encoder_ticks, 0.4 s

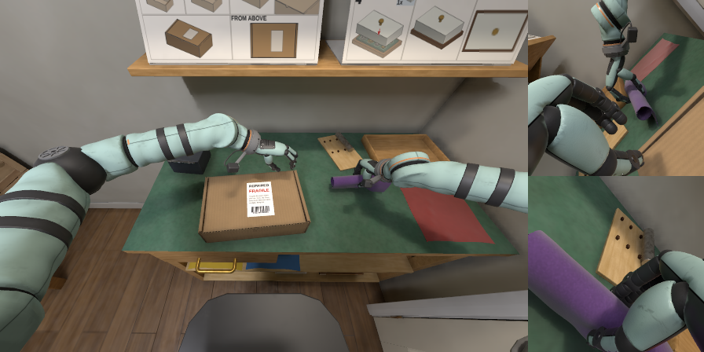R joints 63 83 -75 113 55 -51 82, 521 -325 51, 5 0 -100, 100 3 5, 20, tips 12 16 105, 17 49 106, 5 49 106. L joints 79 42 -69 92 126 -40 -32, 495 -62 144, 2 -39 -92, -3 92 -39, 29, tips 12 -19 104, 18 -60 105, 3 -60 105. Torso joints 220. Base. Head 0 43. Camera 155 -2 536, 62 0 -79, 0 -100 0
2765,2998,1196,3335,2674,1469,2978,20,12,16,105,17,49,106,5,49,106,2949,2524,1258,3095,3480,1597,1678,29,12,-19,104,18,-60,105,3,-60,105,220,0,0,2048,2047,2538

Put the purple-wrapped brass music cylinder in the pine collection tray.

2777,3021,1205,3347,2695,1471,2964,5,15,46,95,16,29,97,4,38,101,2949,2524,1258,3095,3480,1597,1678,29,13,-19,104,18,-59,105,3,-60,105,220,0,0,2048,2046,2538
